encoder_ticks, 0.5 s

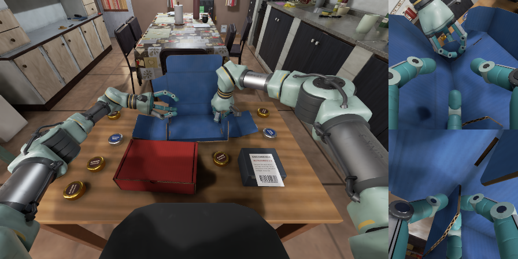R joints 92 16 -104 61 -114 83 108, 673 -116 31, 21 1 -98, -7 100 0, 14, tips 0 -16 147, 12 8 146, -11 8 146. L joints 68 28 -67 48 -57 84 143, 642 84 111, 4 -98 -20, -98 0 -21, 48, tips 0 32 146, 28 -16 146, -29 -14 147. Torso joints 259. Base. Head 0 45. Camera 107 1 517, 70 0 -71, 0 -100 0
3099,2226,861,2737,755,2989,3280,14,0,-16,147,12,8,146,-11,8,146,2825,2370,1288,2591,1396,3004,3677,48,0,32,146,28,-16,146,-29,-14,147,259,0,0,2048,2048,2560

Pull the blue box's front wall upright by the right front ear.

3178,2323,854,3003,727,3035,3422,28,0,-22,147,20,11,146,-19,11,146,2821,2365,1286,2576,1395,3014,3669,55,0,32,146,28,-16,146,-39,-18,147,259,0,0,2048,2048,2560
